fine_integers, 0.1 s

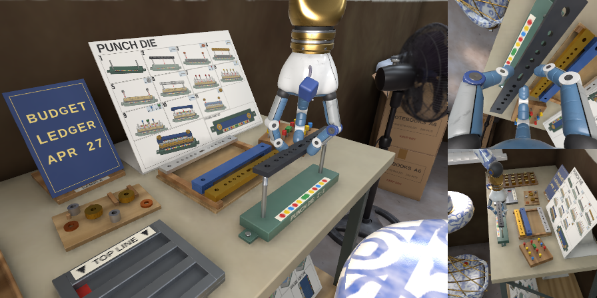R 385 -89 919, 1 0 -100, 100 3 1, 35, tips 0 -23 146, 22 15 147, -22 16 147. Base. Camera 158 301 1126, 65 -61 -44, -69 -72 -2
38517,-8868,91926,21901,22504,117,3505,0,-2255,14561,2227,1545,14741,-2192,1562,14722,0,0,0

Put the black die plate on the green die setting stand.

38545,-8965,91904,21754,22355,363,1992,0,-324,13622,1484,28,14217,-1466,46,14200,13,9,0
